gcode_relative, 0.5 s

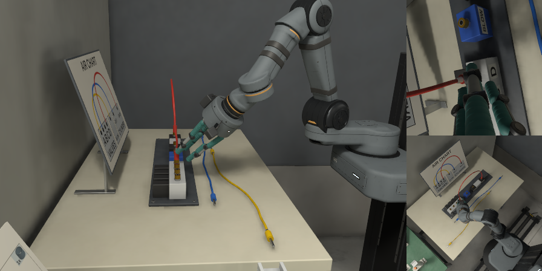R 623 -19 96, 56 -41 -72, -80 -48 -35, 30. Camera 680 992 442, -10 -95 -28, -99 10 3

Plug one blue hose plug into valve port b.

G91 G1 X-35.9 Y11.0 Z8.0 A21.3 B12.9 C-9.6 S30.0
